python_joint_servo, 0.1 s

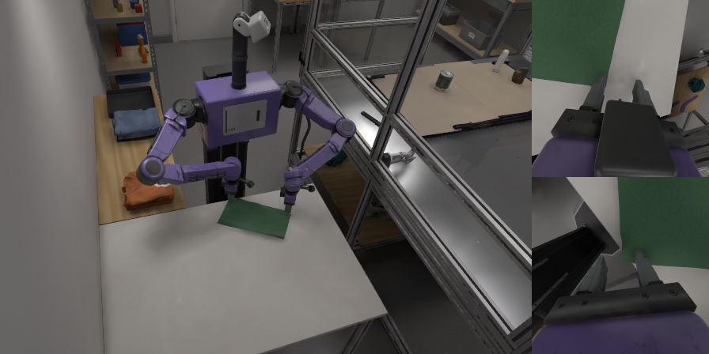R joints 73 46 70 136 42 85 10, 243 -94 22, -15 9 -99, 84 -52 -17, 50. L joints 71 40 84 110 -72 -103 -18, 388 125 22, -15 9 -98, -84 52 17, 50. Torso joints 756. Base. Camera 1357 -528 1329, -63 34 -70, 41 91 7
right.servo_j([1.271, 0.803, 1.226, 2.365, 0.729, 1.485, 0.179])
right.gripper.move(0.050)
left.servo_j([1.234, 0.692, 1.458, 1.912, -1.256, -1.798, -0.308])
left.gripper.move(0.050)
torso.move(0.756)
base.move(0.000, 0.000, 0.000)

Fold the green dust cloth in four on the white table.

right.servo_j([1.269, 0.800, 1.224, 2.368, 0.725, 1.485, 0.186])
left.servo_j([1.233, 0.695, 1.457, 1.916, -1.257, -1.796, -0.307])
